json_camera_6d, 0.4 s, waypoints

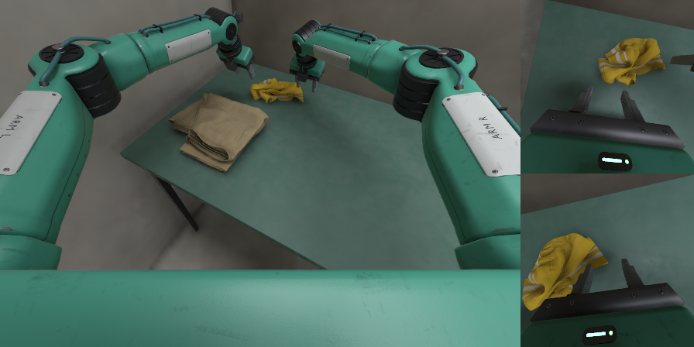R 178 -337 806, 19 27 94, 86 41 -29, 54. L -56 -368 763, 25 13 96, 86 42 -29, 54. Base. Head 0 55. Camera 1349, 0 -57 -82
{"right": {"position": [0.178, -0.337, 0.806], "rotation": [0.467, -0.871, 0.154, 0.864, 0.411, -0.292], "gripper": 0.054}, "left": {"position": [-0.056, -0.368, 0.763], "rotation": [0.444, -0.896, 0.009, 0.860, 0.423, -0.286], "gripper": 0.054}, "base": [0.000, 0.000, 0.000], "head": [-0.001, 0.960]}

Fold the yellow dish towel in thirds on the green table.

{"right": {"position": [0.167, -0.329, 0.853], "rotation": [0.464, -0.873, 0.149, 0.864, 0.408, -0.295], "gripper": 0.049}, "left": {"position": [-0.056, -0.368, 0.763], "rotation": [0.444, -0.896, 0.009, 0.860, 0.423, -0.286], "gripper": 0.054}, "base": [0.000, 0.000, 0.000], "head": [-0.001, 0.961]}
